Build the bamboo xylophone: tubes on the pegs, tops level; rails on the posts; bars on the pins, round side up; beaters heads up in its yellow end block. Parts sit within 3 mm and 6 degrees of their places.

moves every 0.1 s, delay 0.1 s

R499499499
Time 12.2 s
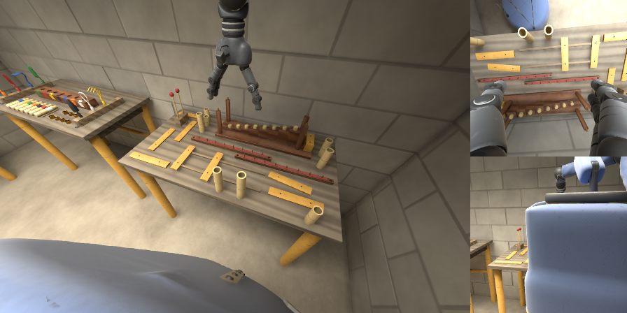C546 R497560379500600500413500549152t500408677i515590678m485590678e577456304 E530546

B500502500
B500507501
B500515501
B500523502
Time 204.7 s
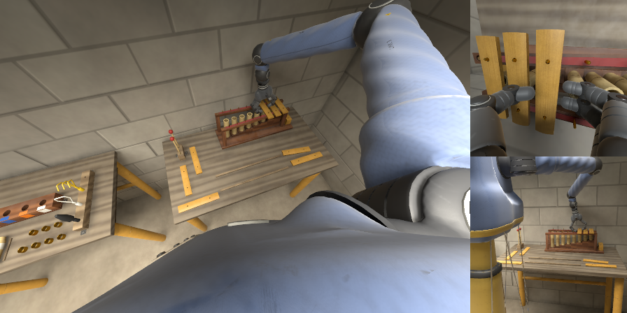C558 R546678453520598508408522467045t500465659i515533660m485533660e598540382 E484558

R505478494500505500500t500498501e504489498
R511478489500508500500e510491496
R518479481500512501500i500501500e522494491
R526481474499516501500e530496487
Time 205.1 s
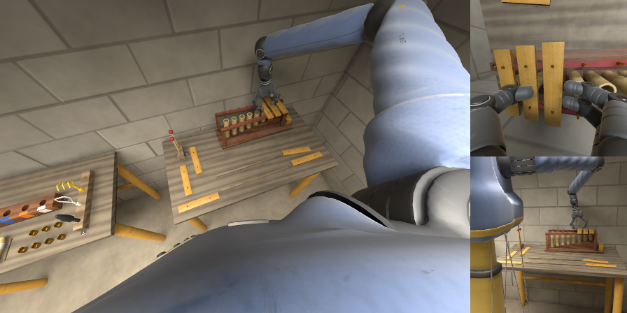C558 R551670449520598506405521478049t500463660i515535662m485535662e605535379 E484558

R529486471499518502500e533500485
R528490472499518502500e531502485
R528495472499519501500e529504485
R527498472499519501500e527505485
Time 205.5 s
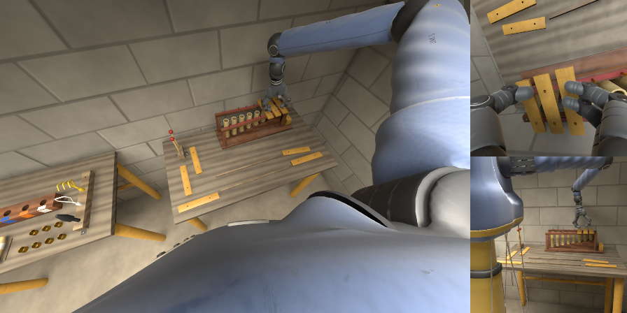C558 R563666437519598500402518505049t500463660i515535662m485535662e620534372 E484558

R525501474500518501500
R526505475500518502500
R525509476500518502500
R524512476500518501500
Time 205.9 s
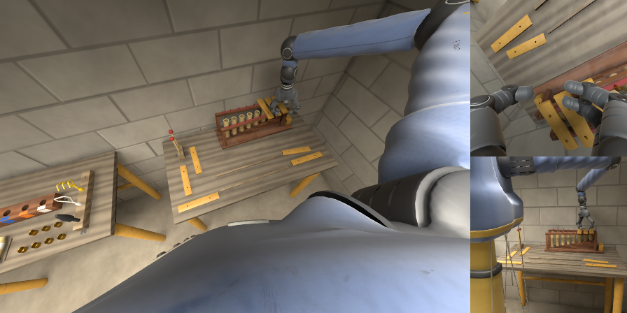C558 R574668427515599496406516531049t500463660i515536662m485535662e633537364 E484558

R522515478500518501500
R521517480500518502500
R521518480500518502500e521510484
R521520480501518501500
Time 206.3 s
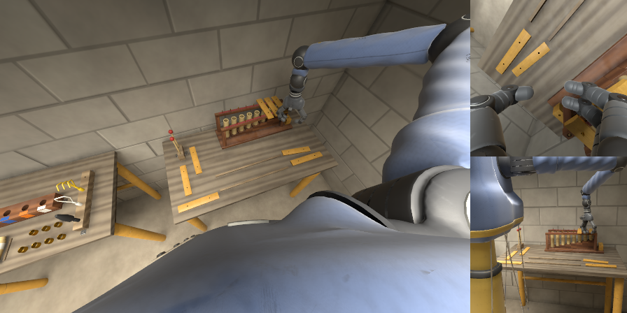C558 R584676418512599492418514555049t500463660i515536662m485535662e642542356 E484558

R519521482501518501500
R520523482501518501500
R519524483501518502500
R518525482502518502500
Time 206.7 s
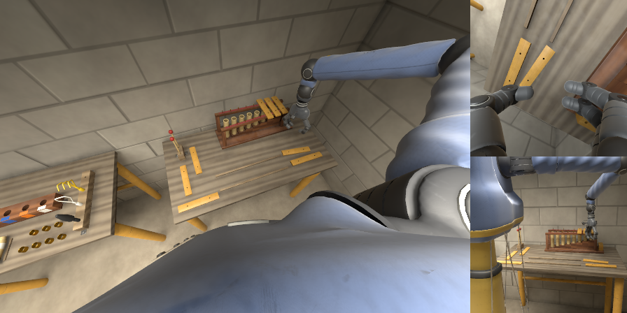C558 R592686411508599491436512576049t500463660i515536662m485535662e650547350 E484558

R519527482502518501500
R518528482502518501500e511512488
R517531483502518501500
R515533484502518501500
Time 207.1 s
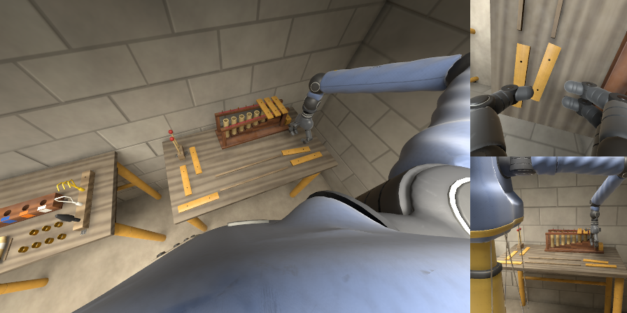C558 R600699404504600492458509590049t500463660i515536662m485535662e655552343 E484558

R513535486501517501500
R509533491501514501500
R504527495502510500500
R501521497502506500500
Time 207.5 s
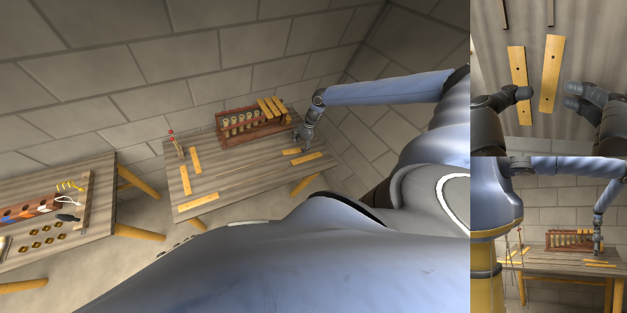C558 R604714400502600492479508597049t500463660i515536662m485535662e656559341 E484558

R499513498501503500500e496506503
R500507498e496503504
R500503500e497502503
R500501499
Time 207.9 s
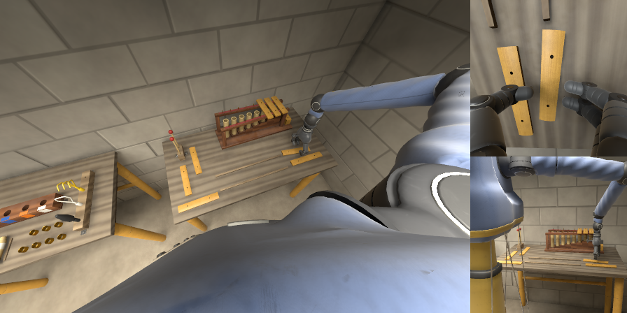C558 R604719400502600493481507598049t500463660i515536662m485535662e655561343 E484558

hold
hold
hold
R497502498t500502500i500499500
R495505497t500505498i500496499m500497499
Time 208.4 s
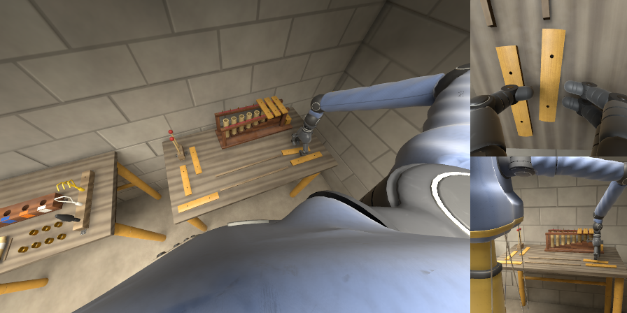C558 R604720400502600493481507598049t500463660i515536662m485535662e655561343 E484558

R496508498t500502499i500499500m500499500
R498509499t500504498i500497499m500497499
R499510499t500507497i500493497m500493497
R499509498t500499500i500500499m500500499
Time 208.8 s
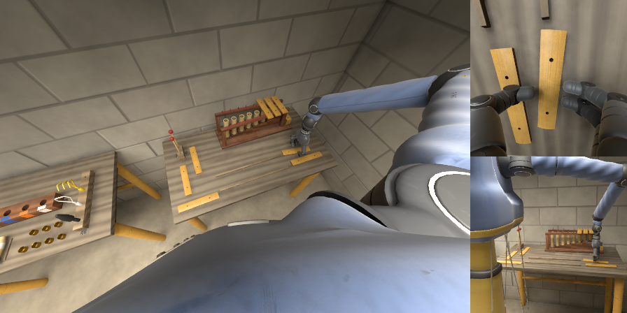C558 R603724400502600493481507598040t500469658i515532660m485532661e653564344 E484558

R500507499
R500505499
R499503499
Rt500499500
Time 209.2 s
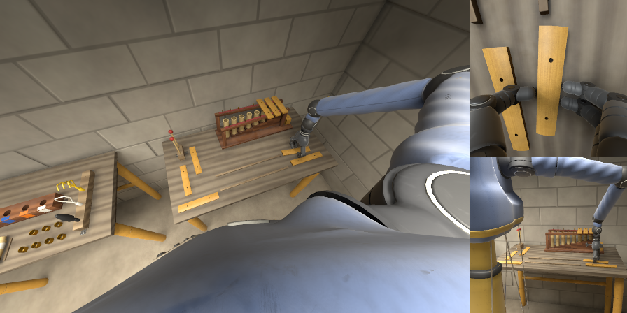C558 R603727400502600493481507598044t500466659i515532659m485532659e652565345 E484558

R499500498i500502501m500502501
hold
Rt500506500i500497501m500497501
Rt500503500i500496501m500496501
Rt500506500i500496501m500496501
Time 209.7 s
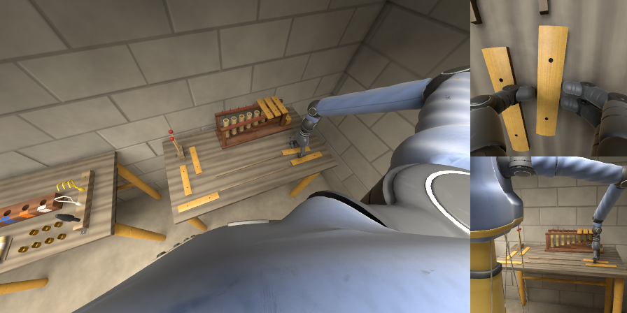C558 R603727400502600493481507598041t500468659i515531659m485531660e652565345 E484558

Rt500504500i500496500m500495500
Rt500499500i500495500m500495500
Rt500500499i500498500m500498500
Rt500505497i500495498m500495498
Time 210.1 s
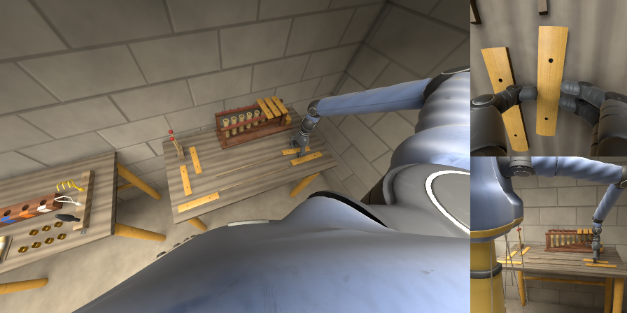C558 R603727400502600493481507598036t500469659i515528660m485528660e652565345 E484558

Rt500512495i500493497m500493497
Rt500512495i500492497m500492497
Rt500512495i500491497m500491497
Rt500512496
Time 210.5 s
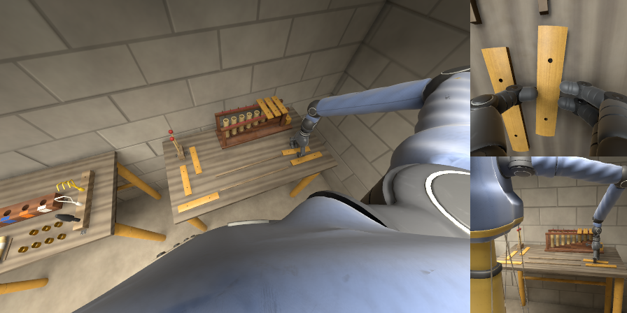C558 R603727400502600493481507598033t500471657i515527659m485527659e652565345 E484558

hold
hold
R499497498
R499495498
R499492499
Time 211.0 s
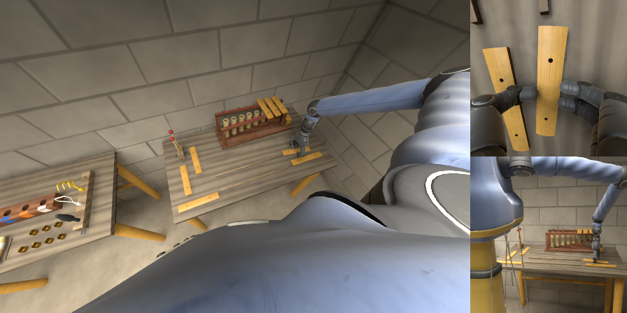C558 R603726400502600493481507598032t500471658i515527659m485527659e652565345 E484558

R499488499
R499481499500498500500e504491497
R499474499500495500500e504488498
R496465501499490500500e504485498
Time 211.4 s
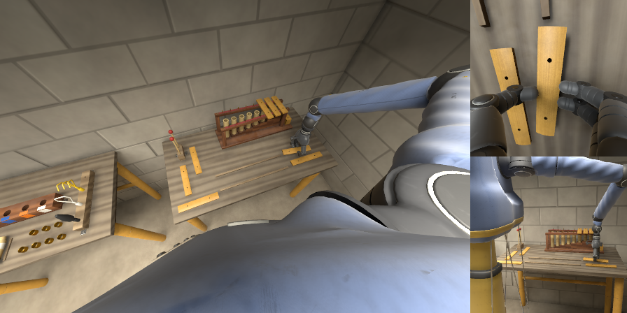C558 R603721400502600493479507598032t500471659i515526659m485526659e654561343 E484558

R493459503499486500500e504484498
R489454506499483500500e501482501
R487454508498482499500e497484505
R483455510498481499500e492484511
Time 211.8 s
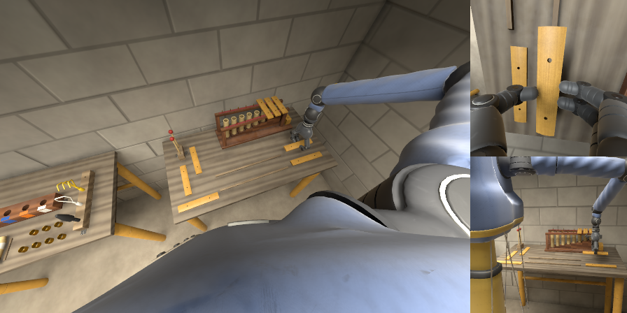C558 R600704402503600493459508591032t500471659i515526659m485526659e656554342 E484558

R481459511499480499500e490486513
R480461512499480499500e488485514
R479462513499481499500
R477465513499481498500
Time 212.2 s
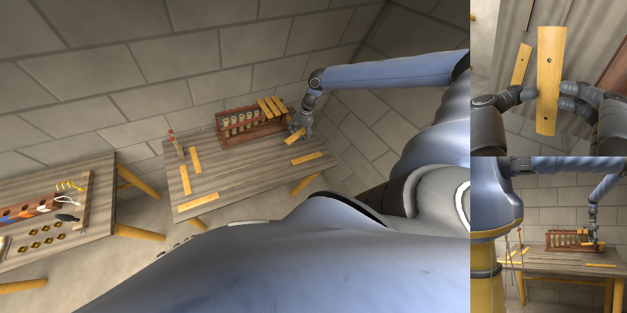C558 R593687407506600493434509575032t500471659i515526659m485526659e652547346 E484558

R476468514499481498500
R475471516499481499500
R473474516499481499500
R470478516499481498500e474489523
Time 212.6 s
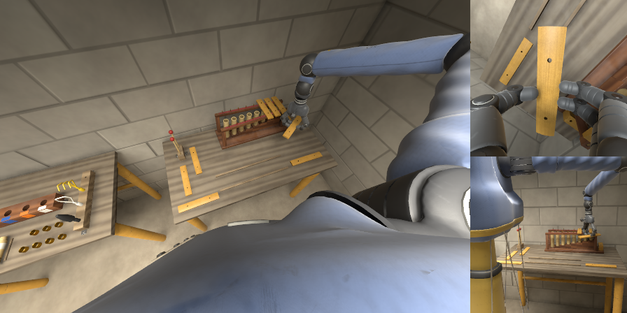C558 R583675414509599494416511553032t500471659i515526659m485526659e645542354 E484558

R467480517499481498500t500512493i500492498e470488525
R466484517499481499500e469490524
R466487518500481499500
R466491520500481499500
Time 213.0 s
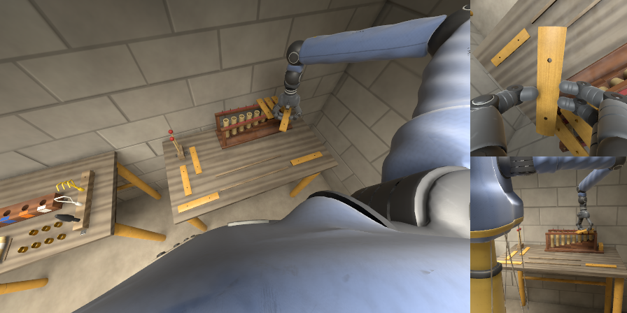C558 R569667422513599496405513527032t500471659i515526659m485526659e633536364 E484558

R465494522500481499500
R465498524501481499500
R464500526501481499500e461498522
R463502528501482499500
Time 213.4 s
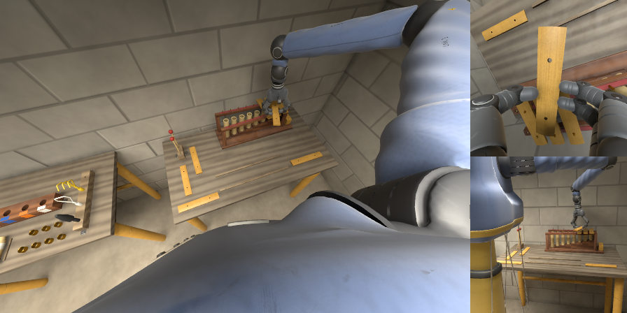C558 R555666433515599500401515498032t500471659i515526659m485526659e617534373 E484558

R462502528501482499500
R464502525501484499500
R469502522501486499500
R477504516501490499500
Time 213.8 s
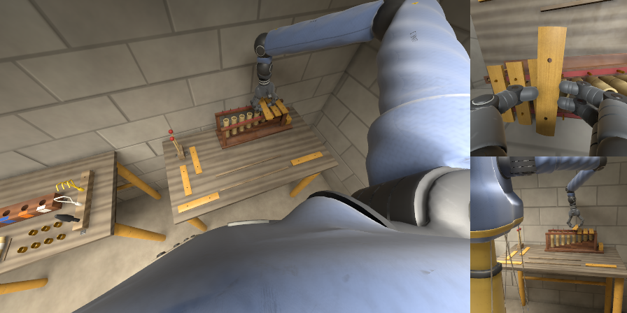C558 R540667445516599504405516474032t500471659i515526659m485526659e601535381 E484558

R485505509501494500500
R493505503
R498504500
R499503498e495503502
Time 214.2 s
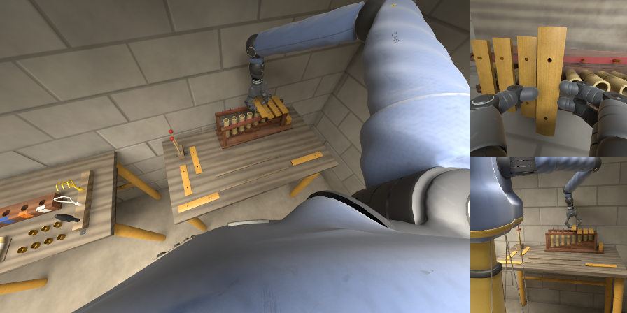C558 R535670449516599505407517466032t500471659i515526659m485526659e597537382 E484558

R499502498
hold
hold
hold
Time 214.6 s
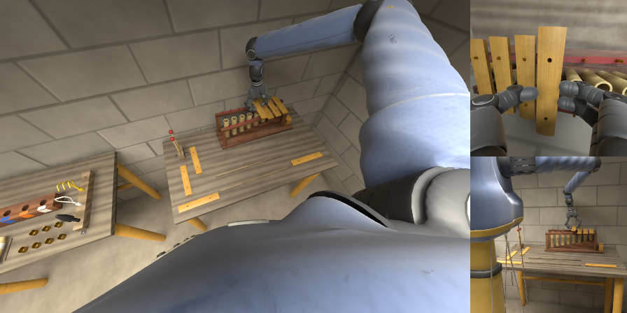C558 R534672449516599506407517466032t500471659i515526659m485526659e596537383 E484558

R498501498
R497505498
R497506498
R498506499
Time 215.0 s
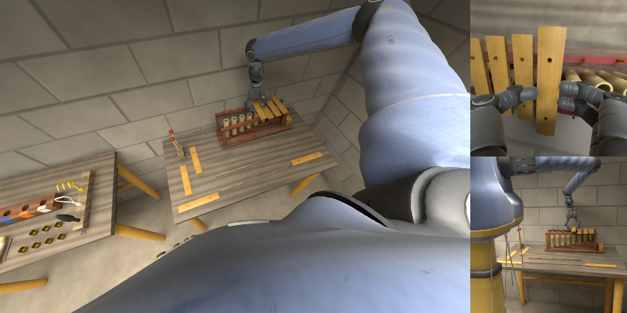C558 R534674448516599506407517466032t500471659i515526659m485526659e595538383 E484558

R499508499m500493498
R500510498
R500508498
R500505499
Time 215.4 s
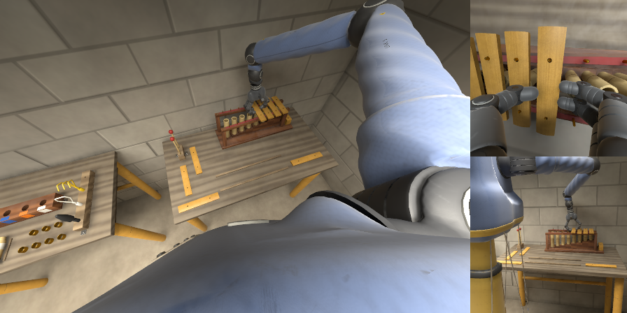C558 R534678448516599506407517466032t500471659i515526660m485526659e594541383 E484558

hold
hold
R499501499t500506497i500496499m500496499
Rt500500499i500499500m500499500
Rt500498500i500501500m500502500
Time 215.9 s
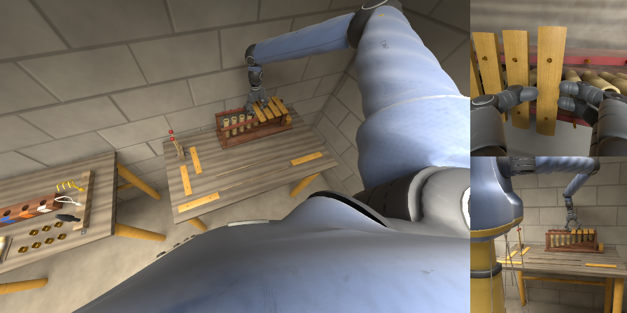C558 R534679449516599506407517467033t500471659i515526659m485526659e594541384 E484558

Rt500497500i500503500m500503500
Rt500496500i500505500m500505500
Rt500495500i500505500m500505500
Rt500495501
